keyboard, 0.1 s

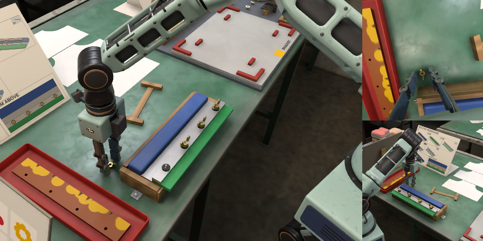R -143 675 531, 1 100 -1, 40 0 92, 36. Base. Camera 1520, 4 70 71, 100 -5 0

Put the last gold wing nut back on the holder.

> x36
